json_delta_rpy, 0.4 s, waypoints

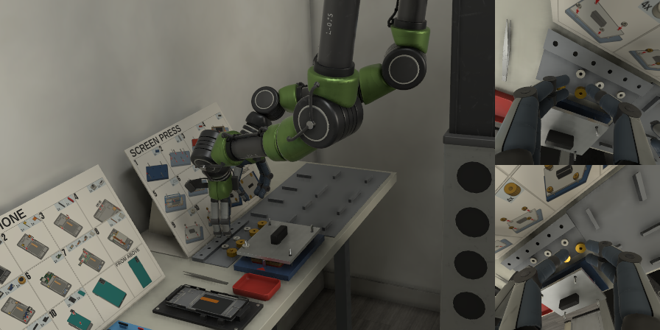R 468 -63 894, -1 0 -100, -48 -88 0, 24, tips 0 -21 146, 12 20 146, -12 19 147. L 470 79 862, 0 1 -100, 35 -94 -1, 24, tips 0 21 146, 12 -20 147, -12 -20 146. Base. Camera -354 1346 1599, 47 -80 -36, -87 -48 -8

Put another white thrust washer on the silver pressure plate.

{"right": {"position": {"x": -0.9, "y": 0.1, "z": 0.4}, "thumb": {"thumb_x": 0.0, "thumb_y": 0.1, "thumb_z": -0.7}, "index": {"index_x": 0.0, "index_y": -0.1, "index_z": 0.1}, "middle": {"middle_x": 0.0, "middle_y": 0.4, "middle_z": 0.1}}, "left": {"position": {"x": 8.2, "y": -4.5, "z": -38.1}, "rotation": {"roll": -0.6, "pitch": 0.0, "yaw": 0.0}, "thumb": {"thumb_x": 0.0, "thumb_y": 0.1, "thumb_z": 0.0}, "index": {"index_x": 0.0, "index_y": 0.7, "index_z": -0.1}, "middle": {"middle_x": 0.0, "middle_y": 0.5, "middle_z": -0.1}}, "base": {"forward": -0.2, "left": 0.0, "turn_left": 0.0}}
